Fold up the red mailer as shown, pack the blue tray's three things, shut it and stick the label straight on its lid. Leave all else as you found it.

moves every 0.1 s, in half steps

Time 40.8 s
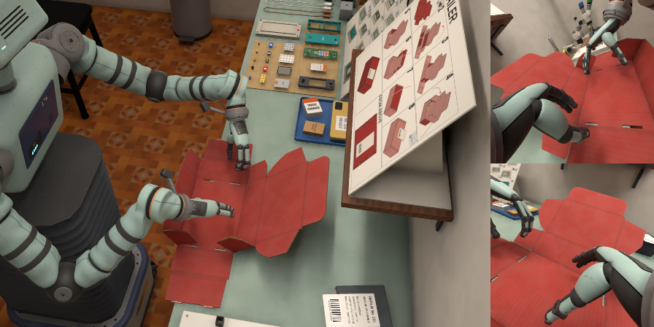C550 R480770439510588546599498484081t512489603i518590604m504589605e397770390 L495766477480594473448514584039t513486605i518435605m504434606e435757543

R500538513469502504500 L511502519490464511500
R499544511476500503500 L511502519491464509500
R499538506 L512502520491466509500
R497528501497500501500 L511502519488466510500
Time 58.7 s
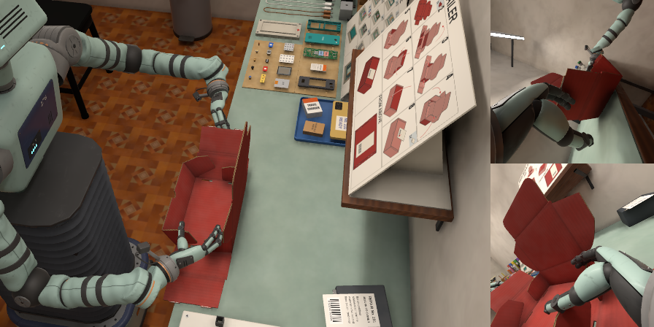C550 R474764421514514598599497487074t518498606i518584606m505586606e375779391 L489766504536570439512562578058t513496604i518425605m504426606e412756575

R503506499t495513501i500492502m499496500
R504504500499500497500t495509500i500494501m498497500
R504504500500500496500t495505500i500495500m498497500
R503504499500500496500t496503499m498497500
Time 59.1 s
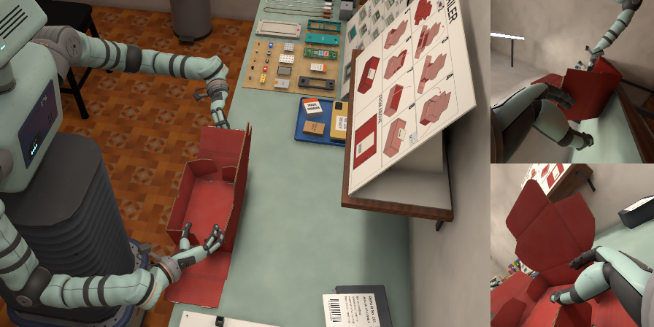C550 R475764421514514598599494487055t517511606i517575607m506581605e375779392 L489766504536570439512562578058t513496604i518425605m504426606e412756575

R502504501500500496500t496503499i500497499e502498496
R502504501500500496500t496503499i500497499m498497500e502498496
R503506499500500496500t496504499i500494499m498494500e504500502
R504506500499500493500t496507498i500492499m498491499e504500502
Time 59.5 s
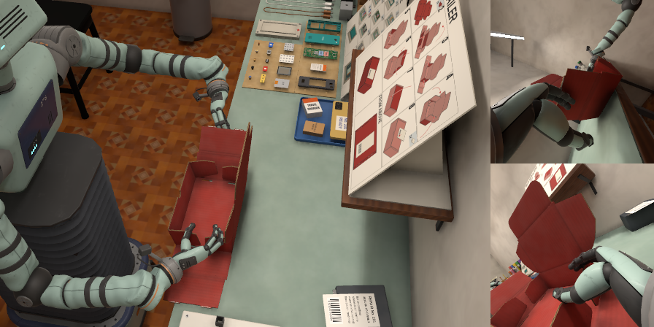C550 R476765421515514598599490487044t517517605i517570606m506576605e376779391 L489766504536570439512562578058t513496604i518425605m504426606e412756575

R504506502499500493500t496508498i500491499m498490499e503500499
R502506501499500493500t496506498i500491499m498490499e501500503
R502504501498502490500t496504499i500493499m498492500
R502504501498502490500t496499500m498494500
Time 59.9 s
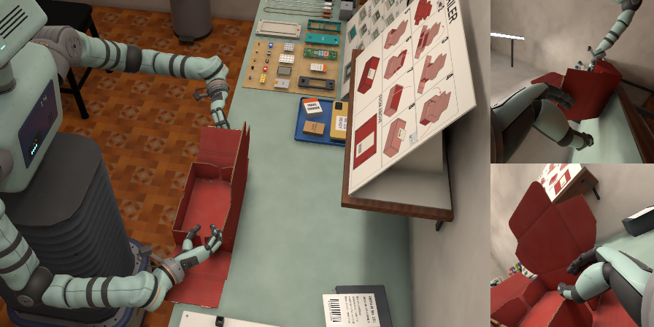C550 R477765422517514598597482486025t516526603i517559605m505566605e376779392 L489766504536570439512562578058t513496604i518425605m504426606e412756575

R502506501498500490500t497500500m499495500e502500501
R502506501499500488500t497497501
R502506501499500488500t497500500i500499500m499497500e503498499 L496494494
R502506501498500486500t497502500i500496500m499496500 L495478470503498499500
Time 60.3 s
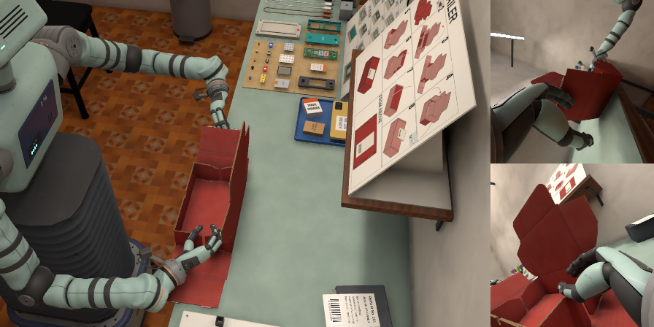C550 R478766422518514597595474486020t517528603i517558604m505562605e376779392 L489765503537570439512561578058t513496604i518425605m504426606e411756575

R500506500498502486500t497500500i500497500e504500502 L492460446506498496500
Rt496497501i500499500 L489458434506498496500
Rt496494501i500501500 L488464427505496496500m500499499
Rt496493501i500502500 L489474425504496493500
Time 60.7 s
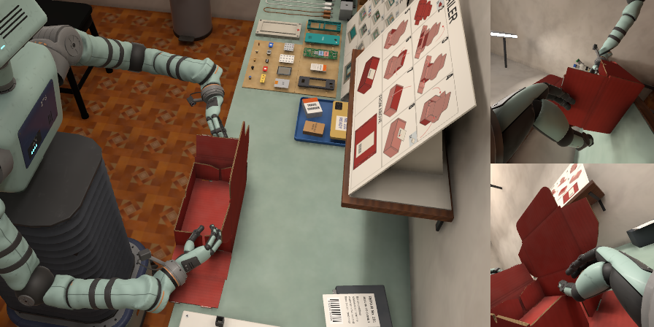C550 R478766422519514597594469486017t517529603i517556604m504560605e376779392 L487758488540572443512557581057t513496604i518426605m504426605e416754574

Rt496492501 L487484424502496492500
R500502500500500504500i500502501 L487500424503494490500
R498500499502500510500t495492502 L488514431504494488500
L491510457502496492500i500498500
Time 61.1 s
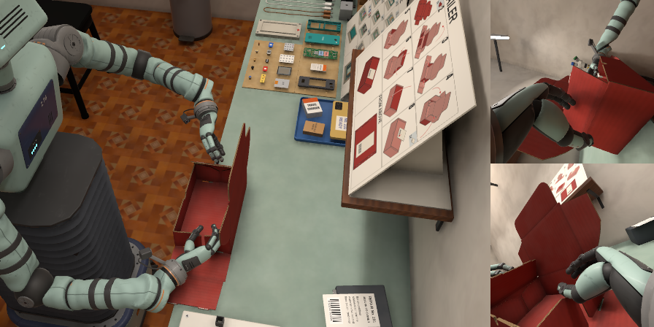C550 R478766422519514597595473486022t516524604i517559605m504560605e376779391 L485759474548570446513555583057t513496604i518428605m504425605e420756568

Rt496494501i500501500 L495502484i500497500
Lm500500501
Li500496500
Rm499500501
hold
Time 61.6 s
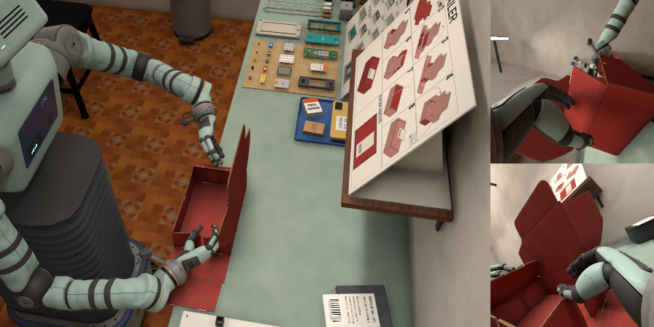C550 R478766422519514597595473486024t516524604i517559605m504560605e376779391 L485759473548569446513555583057t513496604i517427606m504425606e420757567

R498500499502500505500
R498498499502500510500 Li501496499
R498498499503500508500
hold
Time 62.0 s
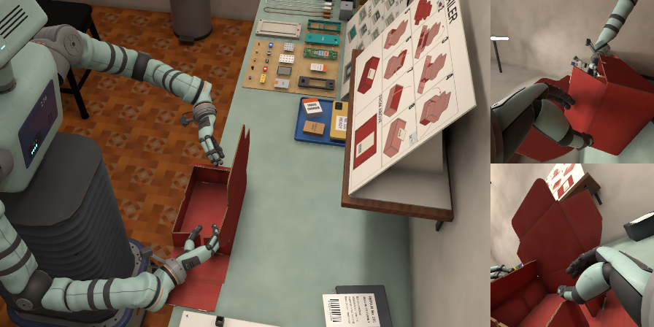C550 R478766422518514597596478485025t514522604i517559605m504560606e376778389 L485759473548569446513555583058t513496604i517426605m504425606e420757567

Li502496500
hold
L499500497t500501500i501495500m500499499
L499508484493502496500t500502500i501495500m500498499
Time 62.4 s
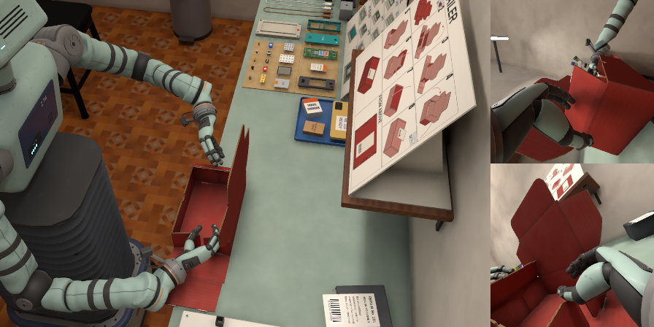C550 R478766422518514597596478485026t514522604i517559605m504560606e376778389 L485759473548569446513555583059t513496604i518424605m504425605e421757567

L498520470485504494500
L497524467492508498500t500503500i501495500m500498500
L497520471506510501500t500502500
L497514480521510504500
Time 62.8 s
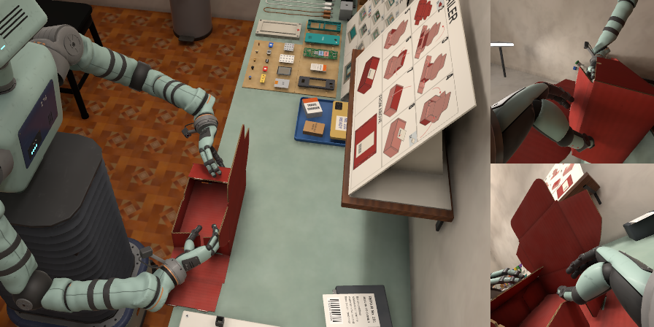C550 R478766422518514597596478485026t514522604i517559605m504560606e376778389 L484763466546566441518558579065t513498604i518419605m504423605e420762561

L499510488530508507500t500499500i500502500m500501500
L499510493537508508500t500496500i499503500
L499512493537508508500t501490500i499507501m500503500
L500512496536506509500m500503500
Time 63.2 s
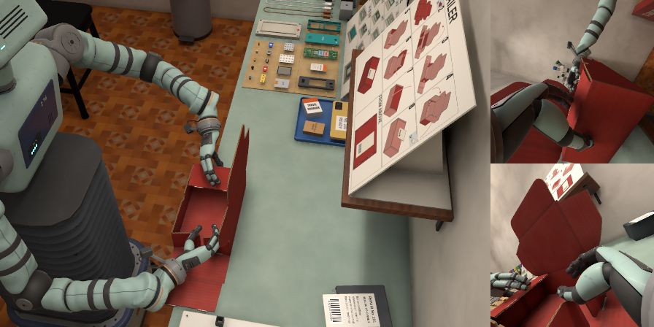C550 R478766422518514597596478485026t514522604i517559605m504560606e376778389 L484767465539581456521538590062t512497604i517420605m504424605e431752561

L502514496536504509500t501490500i500508501m500504500
L500514496534504508500t501489500i500508500m500504500
L499514497529504508500t501489500i500508500m500504500
L500514500528502507500t502489500i500507500m500504500
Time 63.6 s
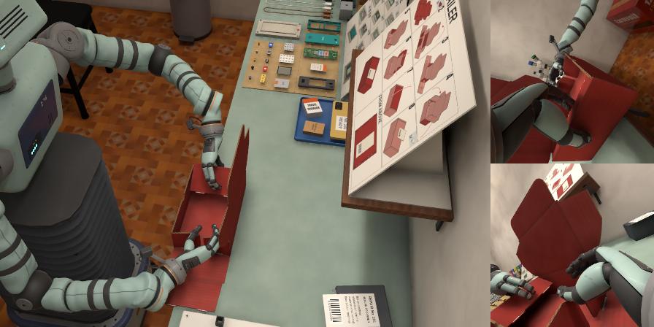C550 R478766422518514597596478485026t514522604i517559605m504560606e376778389 L484771465533592477522516596051t512491604i517426605m504429605e439743558

L500512500526502507500t502489499i500507500m500504500
L500510500521502507500t502488499i500508500m500504500
L499508502515502506500t501487498i500509499m500505499
L499508502513502505500t501486498i500510499m500505499
